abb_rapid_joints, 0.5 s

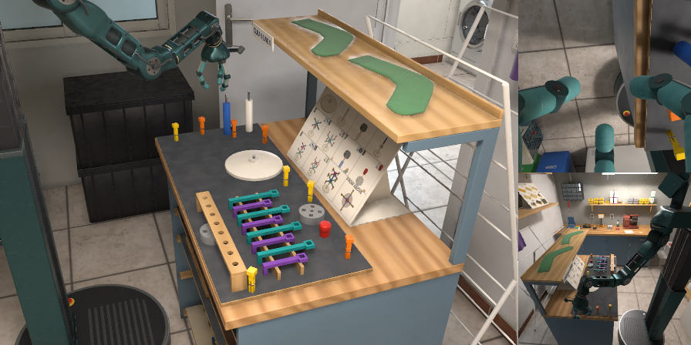R joints -29 38 75 17 -77 156, 551 294 149, -1 0 -100, -58 -82 1, 50, tips 0 -33 153, 29 17 153, -29 17 153. Torso joints 786. Base. Camera 114 -1439 834, 28 81 -51, 95 -32 1
MoveAbsJ [-28.8,37.9,74.5,16.8,-76.6,155.6], vmax, fine, tool0;
g_MoveTo 49.5;
Set_thumb [0.0,-32.7,152.6];
Set_index [28.8,16.6,152.7];
Set_middle [-28.8,16.6,152.7];
Set_torso [786.1];
Set_base [0.0,0.0,0.0];

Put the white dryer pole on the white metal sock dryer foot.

MoveAbsJ [-23.9,39.3,76.1,15.1,-79.6,155.9], vmax, fine, tool0;
g_MoveTo 50.6;
Set_thumb [0.0,-33.7,152.6];
Set_index [28.9,17.1,152.8];
Set_middle [-29.0,17.1,152.8];
Set_base [-0.2,0.0,0.0];
